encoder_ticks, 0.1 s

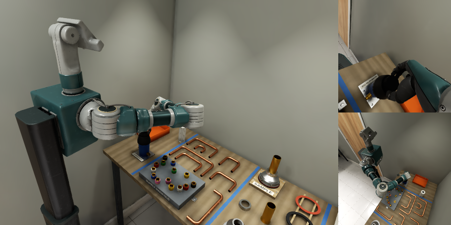R joints 85 33 -104 96 -65 49 123, 465 29 1012, -1 0 -100, -26 96 0, 42, tips 15 15 124, 24 71 126, 6 71 125, -10 40 66, -21 39 59. Torso joints 831. Base. Camera -329 -690 1711, 73 50 -47, 59 -81 5
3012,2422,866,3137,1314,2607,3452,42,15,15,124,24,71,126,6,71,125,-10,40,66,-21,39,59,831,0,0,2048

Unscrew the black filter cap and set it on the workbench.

2983,2341,916,3007,1394,2834,3139,23,18,49,115,22,55,121,6,57,119,-10,40,63,-21,39,57,831,0,0,2048
